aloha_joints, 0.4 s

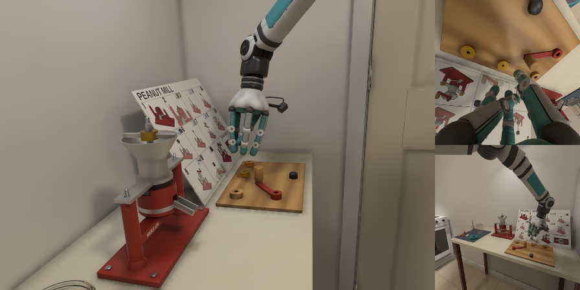R joints 56 66 63 21 56 -115, 495 -505 97, 21 22 -95, 66 69 30, 37, tips 0 23 132, 28 -5 156, 16 24 156, -14 23 155, -29 -2 156. Torso joints 791. Base. Camera 624 274 320, -7 -96 -27, -99 9 -6
[0.972, 1.157, 1.102, 0.368, 0.977, -1.999, 0.23, 0.000, 0.023, 0.132, 0.028, -0.005, 0.156, 0.016, 0.024, 0.156, -0.014, 0.023, 0.155, -0.029, -0.002, 0.156, 0.791, 0.000, 0.000, 0.000]

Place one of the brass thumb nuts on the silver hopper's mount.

[0.973, 1.246, 1.045, 0.385, 0.952, -2.019, 0.22, 0.000, 0.025, 0.129, 0.025, -0.003, 0.155, 0.014, 0.021, 0.155, -0.013, 0.022, 0.155, -0.026, -0.001, 0.156, 0.791, 0.000, 0.000, 0.000]
